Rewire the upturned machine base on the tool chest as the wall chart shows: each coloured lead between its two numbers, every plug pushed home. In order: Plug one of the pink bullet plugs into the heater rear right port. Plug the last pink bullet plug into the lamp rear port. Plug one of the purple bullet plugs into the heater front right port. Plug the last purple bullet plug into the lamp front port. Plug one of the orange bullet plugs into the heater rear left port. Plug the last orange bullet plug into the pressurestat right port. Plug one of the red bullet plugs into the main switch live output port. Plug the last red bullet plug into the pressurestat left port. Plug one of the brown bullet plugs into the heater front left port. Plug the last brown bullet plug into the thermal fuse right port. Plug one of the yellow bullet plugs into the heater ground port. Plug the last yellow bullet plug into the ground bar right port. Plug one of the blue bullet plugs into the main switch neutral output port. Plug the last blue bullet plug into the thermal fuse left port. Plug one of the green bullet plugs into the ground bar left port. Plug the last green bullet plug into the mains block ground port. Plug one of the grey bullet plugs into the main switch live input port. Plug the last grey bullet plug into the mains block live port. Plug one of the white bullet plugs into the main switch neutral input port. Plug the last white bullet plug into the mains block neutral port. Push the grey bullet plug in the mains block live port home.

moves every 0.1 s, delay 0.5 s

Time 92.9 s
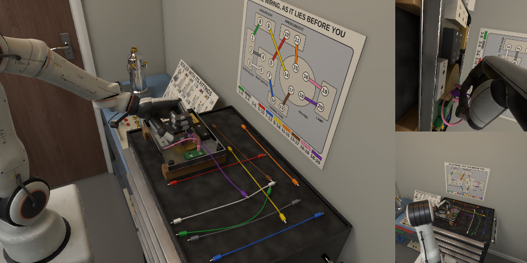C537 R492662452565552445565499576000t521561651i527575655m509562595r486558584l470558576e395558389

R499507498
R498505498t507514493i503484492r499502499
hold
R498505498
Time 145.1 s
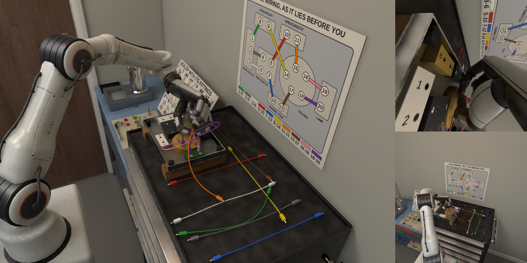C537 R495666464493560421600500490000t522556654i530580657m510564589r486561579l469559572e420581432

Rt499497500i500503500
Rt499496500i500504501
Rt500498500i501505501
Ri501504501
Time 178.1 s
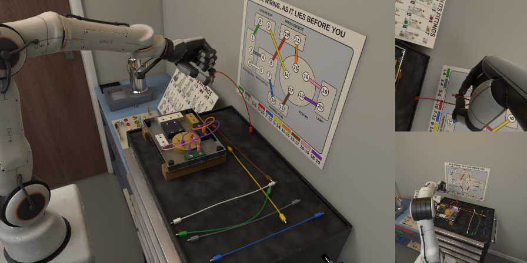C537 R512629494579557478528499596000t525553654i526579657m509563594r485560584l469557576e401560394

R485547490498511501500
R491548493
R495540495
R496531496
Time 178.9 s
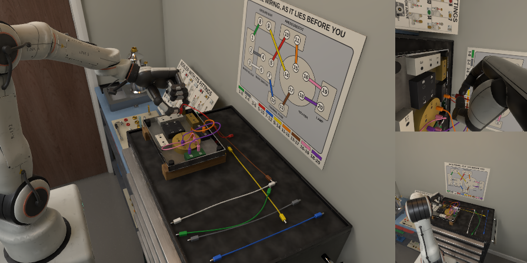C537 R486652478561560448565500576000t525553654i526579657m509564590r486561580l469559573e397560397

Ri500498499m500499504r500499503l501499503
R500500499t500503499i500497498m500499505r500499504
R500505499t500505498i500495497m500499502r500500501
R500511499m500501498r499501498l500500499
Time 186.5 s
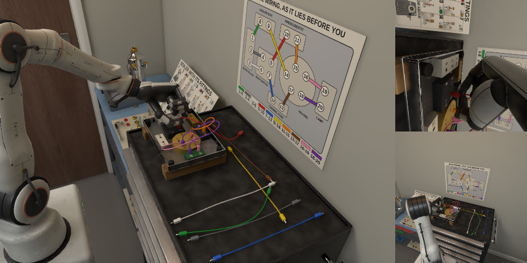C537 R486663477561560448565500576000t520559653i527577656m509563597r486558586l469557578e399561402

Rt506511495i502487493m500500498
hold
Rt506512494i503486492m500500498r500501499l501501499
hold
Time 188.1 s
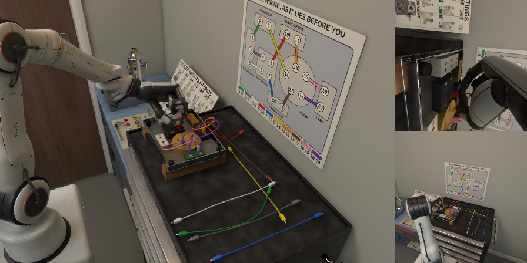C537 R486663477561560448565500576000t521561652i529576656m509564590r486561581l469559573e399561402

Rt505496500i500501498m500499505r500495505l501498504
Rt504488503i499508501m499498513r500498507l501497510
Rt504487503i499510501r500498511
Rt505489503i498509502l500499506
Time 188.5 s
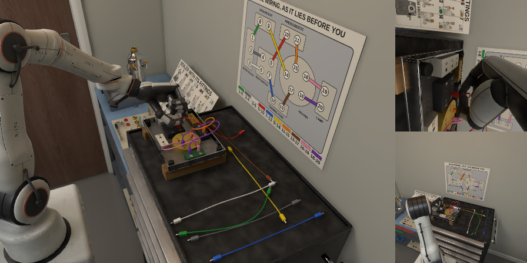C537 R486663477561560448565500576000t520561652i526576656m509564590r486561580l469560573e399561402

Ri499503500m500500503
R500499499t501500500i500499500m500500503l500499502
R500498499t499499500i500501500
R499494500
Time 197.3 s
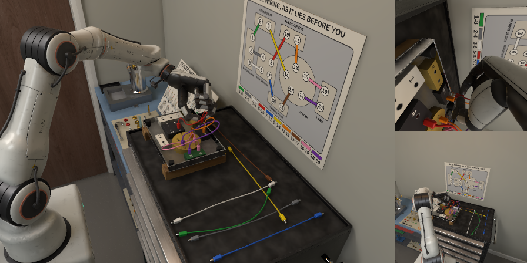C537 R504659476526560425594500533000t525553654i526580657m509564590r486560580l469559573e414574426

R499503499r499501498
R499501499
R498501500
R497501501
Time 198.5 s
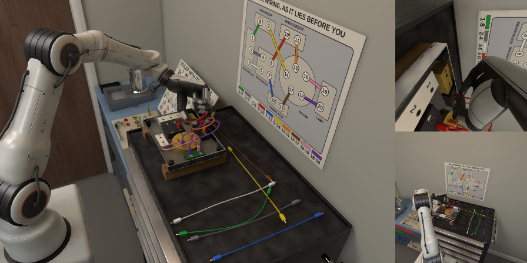C537 R503664478526560425594500533000t524553654i526580657m509564589r485561580l468559572e415576428

Rt502511495i502488494m500500501
R499503497t503518491i504482489l501500501
R499505496t503520490i504479488
R498506496l501500500
R496507497
R497508497t504519490i504478487m500500499
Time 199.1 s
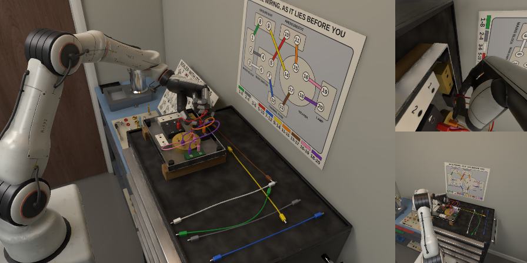C537 R503665478526560425594500533000t525554653i526579657m509564589r485561580l468559572e415576428

R498508496
hold
R498507496
R498506496
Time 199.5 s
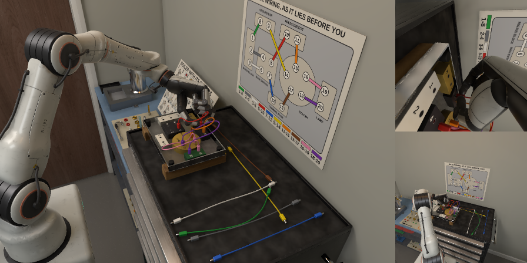C537 R503665478527560425594500533000t524555653i527580657m509564590r485561580l468559573e415576428

R497504497
hold
hold
Rt504515492i504482489
R498504496t501506497i501493496
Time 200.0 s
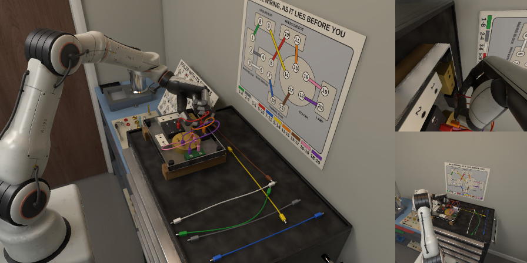C537 R503666478527561425594499533000t522555653i526580657m509564589r485561580l469559572e415576428

Rt500499500i500500501
Ri500501500
Rt501498500i500501500
Rt501498500i500502499
Rt500497500i500502500
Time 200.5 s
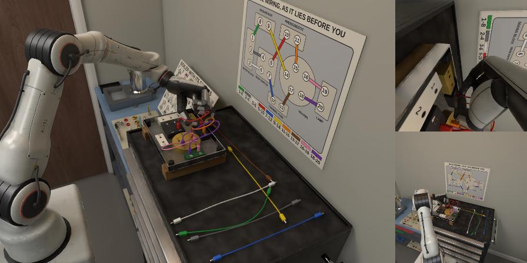C537 R503666478527561425594499533000t523555653i526580657m509564589r485561580l469559572e415576428

hold
R500498499t500499500i500501500
R501491496
R503484494i499501500m500499503r501499502l500499502
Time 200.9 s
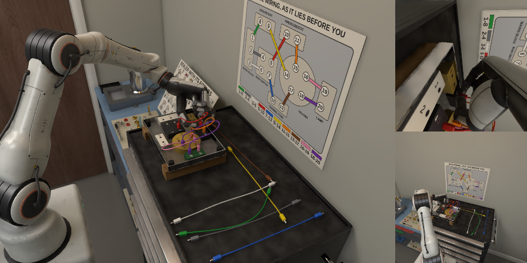C537 R502667477526560425594500533000t523553653i525583658m509564589r485561580l469559572e415577429

R503486494t501499501m500499508r501500505
Ri500500499m500497510r501497508l501498507
Rt501499501m499499510r500498505l501499504
Rt501501501i500497499m499500509r500497509l502498509
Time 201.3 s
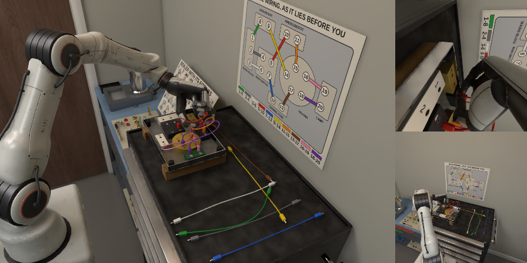C537 R503666477526560425594500533002t523551653i525584657m509564589r485561580l469559572e415577429

Rt501504501i501495500
hold
Rt500504500i500495500
Rt500503500i500499500
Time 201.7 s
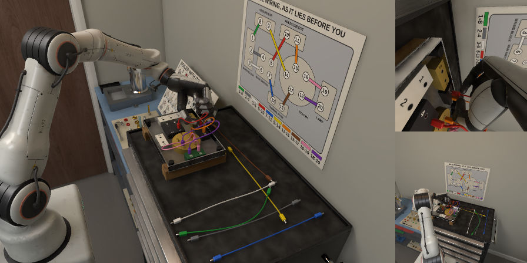C537 R504662476526560425594500533002t523550654i525585657m509561598r486559586l469557577e414575426

Rt501503497i501495497m500500499r499500499l500500499
Rt502508495i502491494m500500496r500500496l500500496
Rt502510494i502488493m500500495l501500496
Rm500500495r500500496l501501496
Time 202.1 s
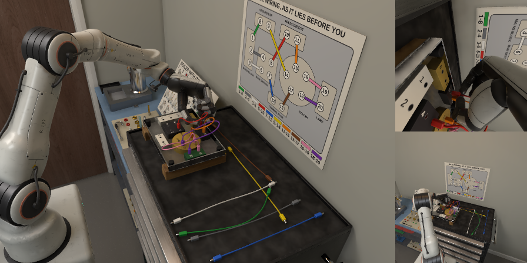C537 R504662476526560425594500533000t524553655i526581657m509562605r486557594l470555584e414575426

R499501499t501511495i502489495m500500496r500500496l501501496
R499504499m500500496r500500496
R500506498t502513494i503487494m500500496r500501496l500501497
R500507497t503515493i503485492m500500496r500501496l500501497
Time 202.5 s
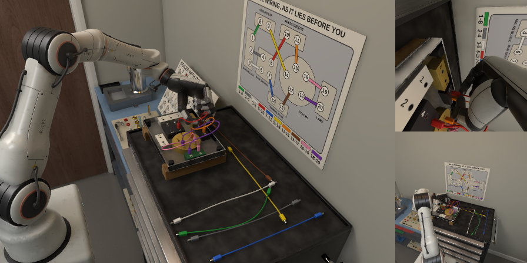C537 R504662476526560425594500533000t525554654i526580656m509562603r486557592l470556583e414575426

R499508498t504517492i503483491m500500496r499501496l500501497
R498507499t504518491i502482490m500500496r499501496l500501497
R497506499m500501497
R497507498m500501497r500502498l500501498
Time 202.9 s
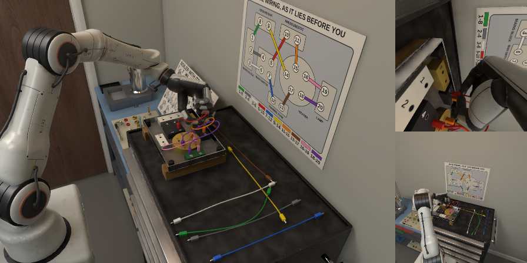C537 R504663476526560425594500533000t523555653i526579656m509562597r486557586l470557577e415575426

R498507497
R499506497m500501499r500502499l500501499
R499504498
R499502499r499502499
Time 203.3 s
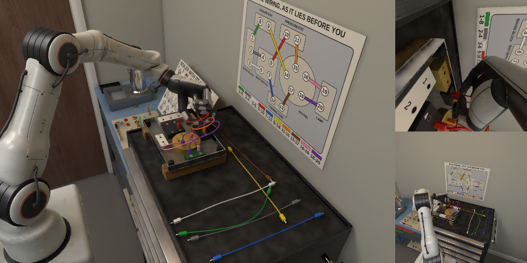C537 R504664476526561425594500533000t522556653i526578656m509562591r486558581l469558574e415575427

hold
hold
hold
Rt504513493i502486492m500500503r500499502l501499502
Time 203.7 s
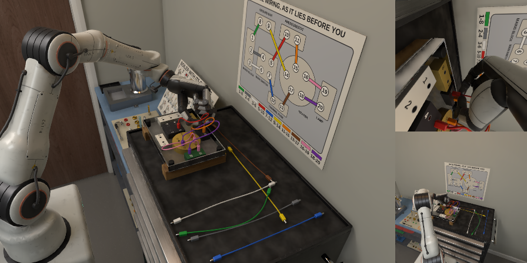C537 R504664476526561425594499533000t522556653i527579656m509563589r486560580l469559572e415575427

Rt504499500i500499498m500499508r501496505l501498505
Rt503490503i498507501m500498515r500497512l502495509
R498503499t503488504i498509501m500499512r500498507l501498506
Rt505489505i498508502m500500503r500500504l500499504
Rt503493502m500500503r500500503l500500503
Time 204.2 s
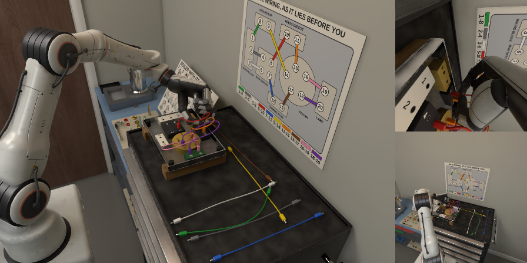C537 R504663476526561425594500533000t521560651i527577655m509564589r485561579l469560572e415575427

Rt500499500i499500500m500500502
R499498498t499500499i500500499r500500503l501500503
R499495500t499499499i500502499r500500502
R498490503i500502500
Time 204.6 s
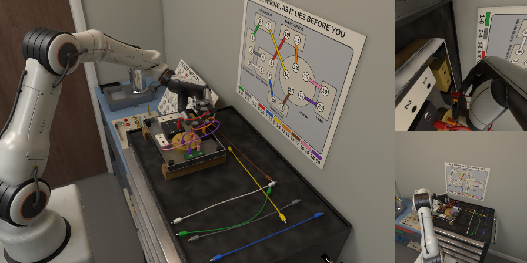C537 R503664476526561425594500533000t523552653i526582656m509561603r486557589l470555580e415575427

R497484507502500500500l500500501
R495480510504500501500
R493476514506500502500
R492472519508500503500
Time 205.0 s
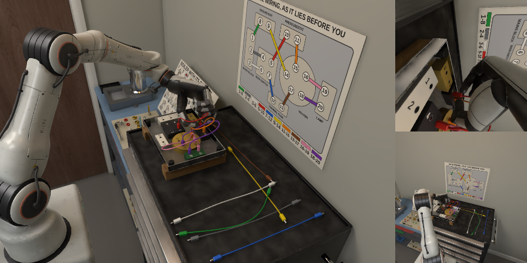C537 R504664476526560425594500533006t525547655i525586657m509561605r486557592l470555583e415575427

R493468519510500504500
R494466516512500504500
R497462509511500501500
R501458503510499499500
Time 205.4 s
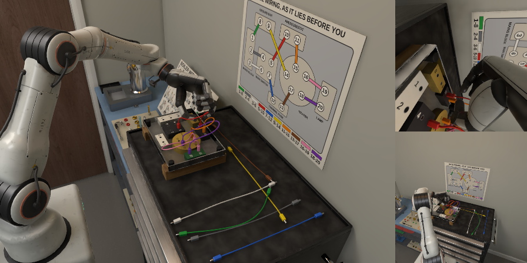C537 R502659479526562426594500533008t525545654i525588657m509562605r486557594l470555585e414574426

R509462501506491508500
R517467504502481518500
R522475506501474521500
R521485507502470519500
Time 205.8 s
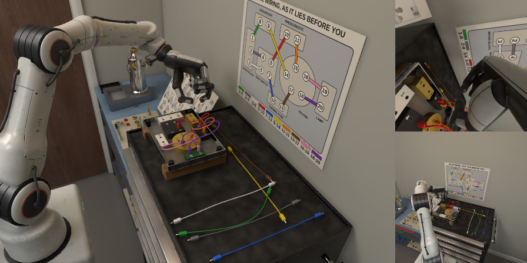C537 R499646488522574436594500533008t525545654i525588657m509562605r486557594l470555585e411572423

R520491506503467515500
R519494505504466510500
R517496504506467506500
R516497504508467503500
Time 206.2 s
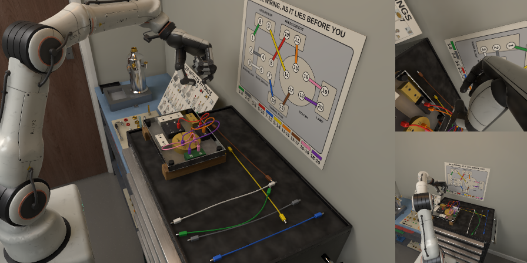C537 R503630491521581445588509546008t525545654i525588657m509562605r486557594l470555585e412569416

R517498504509468500500
R517498504510470496500
R516499504511472493500
R516499503512474490500
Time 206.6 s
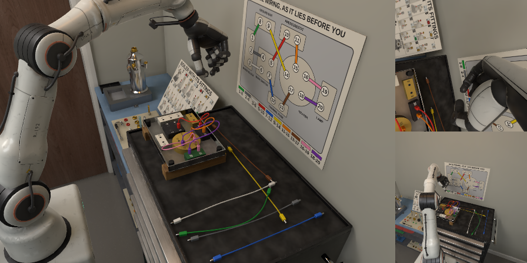C537 R512626495525587457552526581008t525545654i525588657m509562605r486557594l470555585e418569413

R518500503512478487500
R518500504512481485500
R518500505511484484500
R521500506510487482500
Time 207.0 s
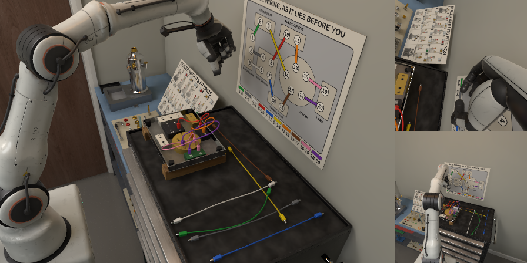C537 R520625500540590482507517598008t525545654i525588657m509562605r486557594l470555585e421568408

R524501507509490480500
R515508501507495487500
R497519490505501501500
R481522482504507515500
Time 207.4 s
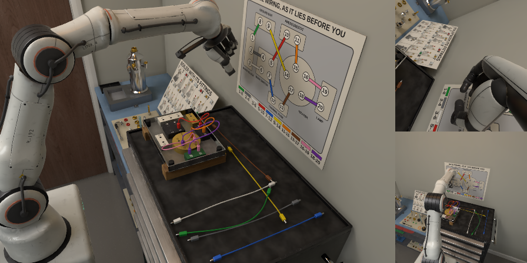C537 R528624504557581513475503597008t525545654i525588657m509562605r486557594l470555585e421566402

R476517479506512524500
R483515484507515530500
R499517496508517532500
R506527502507518535500
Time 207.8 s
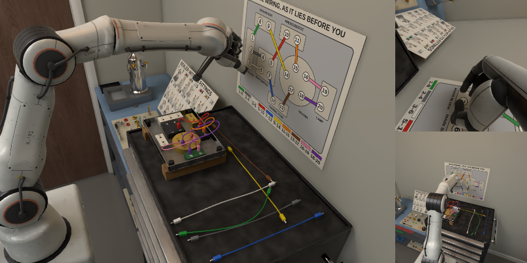C537 R537624508571563531461499592008t525545654i525588657m509562605r486557594l470555585e422566401

R502541498505519536500
R497550493504520537500
R494553493503520537500
R494555492501519535500
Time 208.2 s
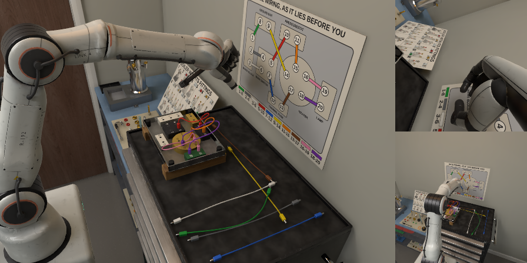C537 R529632501557577529475483595008t525545654i525588657m509562605r486557594l470555585e419564397

R494554493499517531500
R493546494499513523500
R494538495498508514500
R496525496498504507500
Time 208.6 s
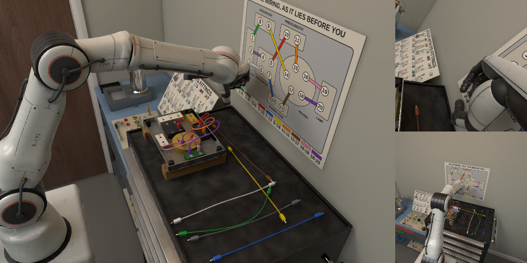C537 R527650500511596526521473594008t525545654i525588657m509562605r486557594l470555585e431570402

R498510498
R499501498500500500500
R499498499
hold
